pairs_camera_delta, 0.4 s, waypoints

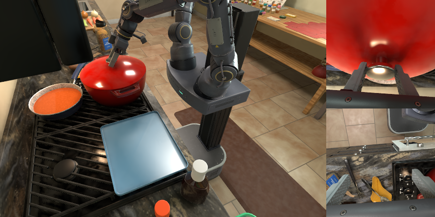R -148 -562 1007, 0 73 68, 40 63 -67, 110. L -227 -209 810, -51 71 49, 24 66 -71, 48. Base. Camera 575, 0 -73 -68

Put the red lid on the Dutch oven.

R: position x=-1 y=+0 z=+1 rotation rx=+0.0 ry=+0.0 rz=-0.1 | L: position x=-3 y=-1 z=+6 rotation rx=-0.3 ry=+0.4 rz=+0.3 grip=+27 | base forward=+0 left=+0 turn_left=-0.1
